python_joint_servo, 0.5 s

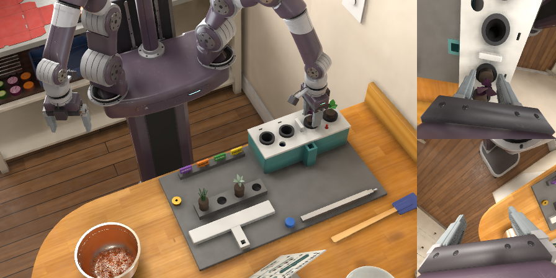R joints 50 -19 15 139 0 44 -25, 182 -333 261, 0 0 -100, 42 91 0, 94. L joints 35 20 25 105 0 28 55, 356 394 134, 2 1 -100, -100 0 -2, 47. Torso joints 830. Base. Camera 1378 -324 1519, -60 21 -77, 38 92 -5
right.servo_j([0.872, -0.324, 0.264, 2.429, -0.001, 0.768, -0.439])
right.gripper.move(0.094)
left.servo_j([0.608, 0.357, 0.438, 1.840, 0.008, 0.486, 0.958])
left.gripper.move(0.047)
torso.move(0.830)
base.move(0.000, 0.000, 0.000)

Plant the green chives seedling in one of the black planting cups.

right.servo_j([0.870, -0.323, 0.264, 2.429, -0.002, 0.768, -0.437])
left.servo_j([0.556, 0.182, 0.315, 1.864, -0.008, 0.761, 1.024])
left.gripper.move(0.054)
